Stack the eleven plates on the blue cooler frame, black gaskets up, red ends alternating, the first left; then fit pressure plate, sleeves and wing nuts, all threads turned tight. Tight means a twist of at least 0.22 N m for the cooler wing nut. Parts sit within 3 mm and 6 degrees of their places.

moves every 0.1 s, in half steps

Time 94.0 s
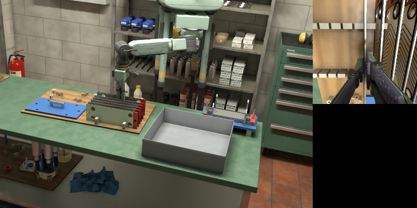C524 R468681682500600500477500403003e548619722

R502408501
R513398500497510501500
R530408498496522500500
R556430498493538501500e556470505
R575448499491554500500
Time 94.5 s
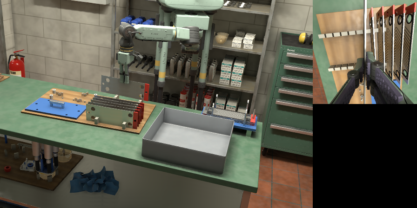C524 R473659682500600497463497407003e553609725

R590462498488564498500e599490501
R596464499486568497500e604502501
R596466499484568496500e604502508
R596466499481568492500
R594466498480568491500
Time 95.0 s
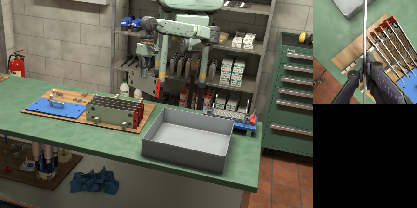C524 R497649682497599484417488445003e580607727

R591468499478566491500
R592468497477566488500
R590468496475564487500
R591468494474564484500
R593468491471562482500
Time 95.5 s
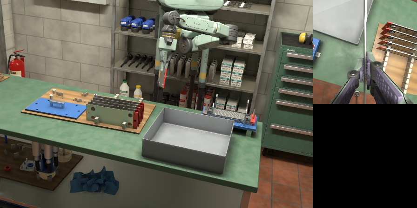C524 R521641681492593465400492503003e606607738

R591470487470560480500
R592474481469560477500e582532550
R591482474468558474500
R590492466467556473500
R595502462464554470500
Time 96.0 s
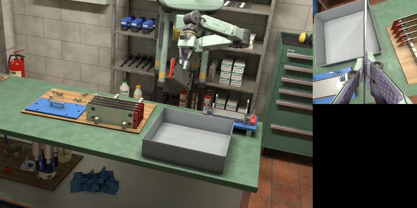C524 R542636676487584448413516547003e626615751

R597510463462552469500
R603522468461552466500
R603530477460548465500
R602538486459544462500
R602542495458542460500
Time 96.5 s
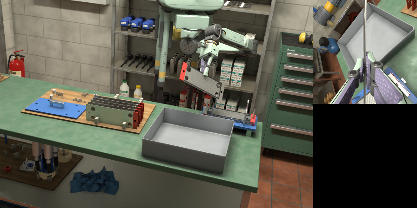C524 R570642668481565427455561566003e644634771

R600548503456540459500
R600554512456538459500
R593556522457530461500
R589560529457524466500
R582564537458516478500
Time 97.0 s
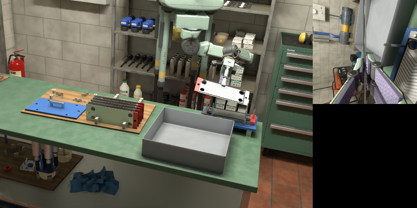C524 R595656672476541412499590543003e651659801

R574566539460510490500
R558562535468506497500
R542556527476502499500
R522542514
R509528505496500500500
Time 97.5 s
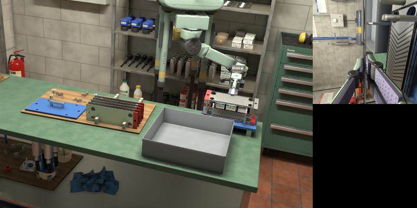C524 R608670680473519406505598518003e644679824

hold
R500504500
hold
hold
R501504498500502500500
R501508498
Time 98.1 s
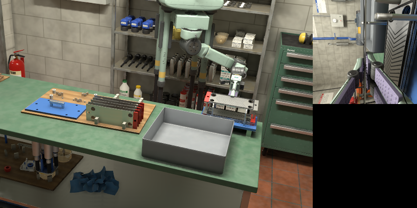C524 R609672680473519406505598518003e644679824

R499514497
R499520497
R498530499
R500534500
R500542500
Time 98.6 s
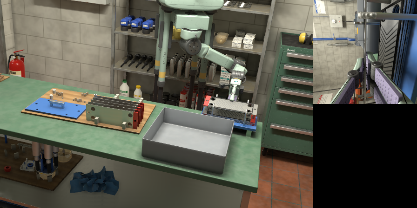C524 R608679679472519406505598518003e643681825

R502544501
R500540500
R500524500
R500512500500502500500
R500504500500502500510
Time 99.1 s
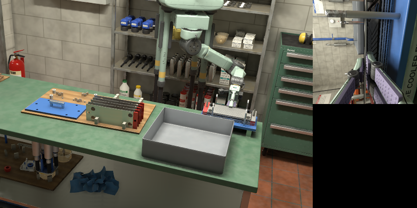C524 R609687679472519406506598518003e642683826

R500498500500500500506
R499494502
R505496516
R509498530
R511498540
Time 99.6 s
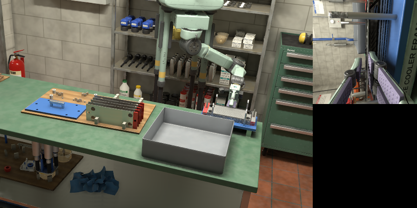C524 R609686682472519406506598518012e642680829

R512498538e502470539
R507500524
hold
hold
hold
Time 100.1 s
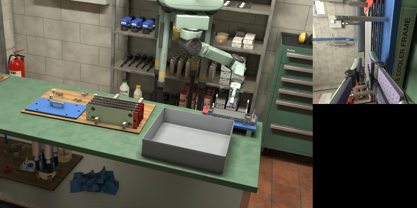C524 R611686688472519406506598518012e642676834

R502484505
R502466510
R500440513502500501500
R492422511508500502503
R472416492520498506500
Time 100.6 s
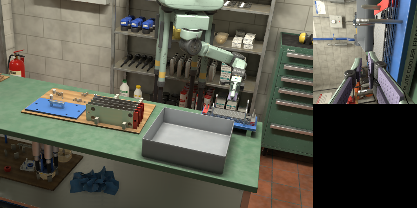C524 R611677689472520406505598519012e644671836

R446422469533496511500e540436417
R421444449543492521500
R406462443548486530500
R395480447548478537500
R386490455546472540500
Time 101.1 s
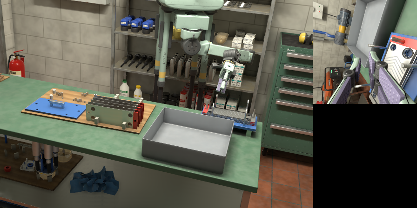C524 R593662680472546415487585550015e652655804

R382498467542470540500
R370500476542468540500
R363502486541466538500
R360504498539464534500
R365504512536462530500
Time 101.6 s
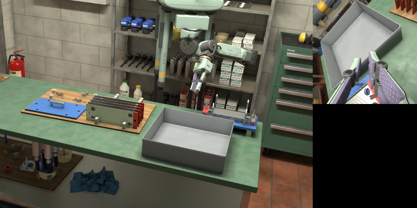C524 R557662673475568431442547567015e643644767

R363504524537462529500
R365506537537460529500
R368506548536458526500
R376504559537454524500
R377504570537450524500
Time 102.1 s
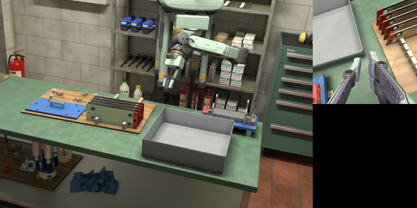C524 R523663683480582447414510549015e620635739

R386504578538448522500
R392506585537444520500
R403506584536442517500
R409506583535440514500
R410504577534438513500
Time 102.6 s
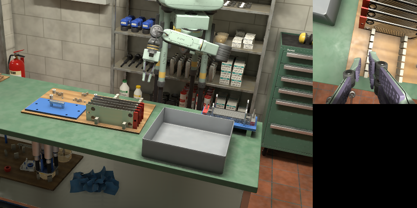C524 R496664704487594467401486500015e592628724

R408504562531438510500
R400506547530436507500e384470484
R392506533528434503500e380456495
R385504525526434502500
R382504521522434501500
